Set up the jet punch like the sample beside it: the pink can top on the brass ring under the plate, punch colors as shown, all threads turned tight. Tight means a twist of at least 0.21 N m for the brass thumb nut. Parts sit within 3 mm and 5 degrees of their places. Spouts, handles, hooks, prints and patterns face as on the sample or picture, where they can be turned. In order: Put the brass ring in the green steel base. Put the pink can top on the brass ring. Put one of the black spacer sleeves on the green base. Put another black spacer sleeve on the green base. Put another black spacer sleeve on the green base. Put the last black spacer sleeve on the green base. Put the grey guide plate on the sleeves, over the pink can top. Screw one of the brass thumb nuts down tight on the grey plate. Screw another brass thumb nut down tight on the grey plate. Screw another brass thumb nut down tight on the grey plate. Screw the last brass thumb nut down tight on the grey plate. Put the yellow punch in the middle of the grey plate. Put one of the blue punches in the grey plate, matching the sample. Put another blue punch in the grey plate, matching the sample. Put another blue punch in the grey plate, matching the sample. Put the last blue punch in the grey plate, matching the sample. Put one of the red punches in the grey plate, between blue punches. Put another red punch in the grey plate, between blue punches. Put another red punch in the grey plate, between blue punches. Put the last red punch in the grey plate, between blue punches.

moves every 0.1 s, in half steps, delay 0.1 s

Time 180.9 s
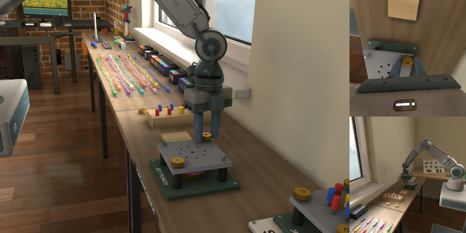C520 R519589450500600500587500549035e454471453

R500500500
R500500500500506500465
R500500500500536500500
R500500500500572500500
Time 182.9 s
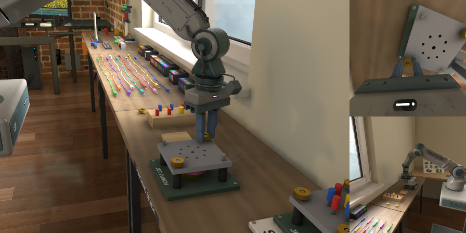C520 R519589451500600501411500454025e453484485

R502502498500610500500
R500502498500612500500e500528528
R500502498500612500500
R500502498500610500500
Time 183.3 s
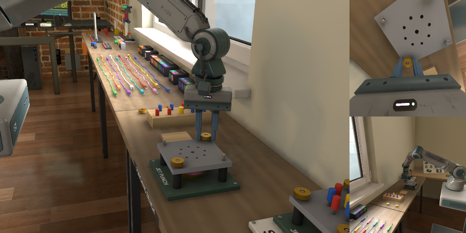C520 R519589451500600500403500523025e453488489

R500502498500610500500e498530524
R498502500500610502500
R498502500500610502500
R498502500500610502500
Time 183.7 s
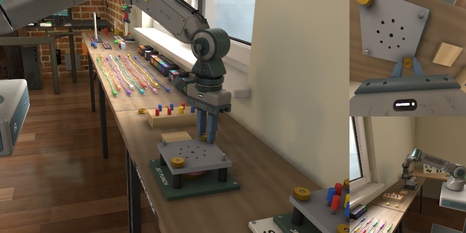C520 R520589450500600500458500591025e452494495

R498502500500602500500e499528518
R498502500500588500500
R498502500500554500500
hold
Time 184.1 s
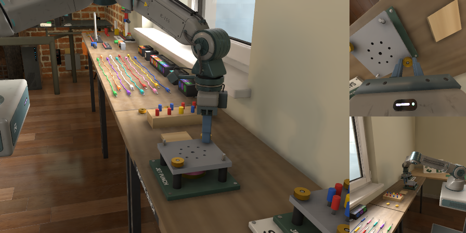C520 R520589450500600500525500597025e452499497

hold
R498502502
R498502502500494500510
R498502502500462500500
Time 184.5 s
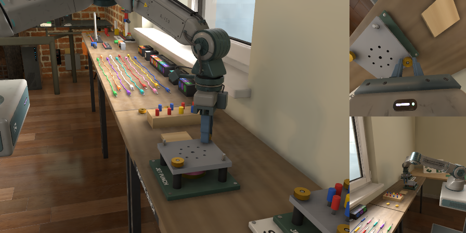C520 R520589450500600500528500596026e452499498

R498502502500428502500
R500498498500404500500e502482486
R500498498500394500500
R500500500500392500500
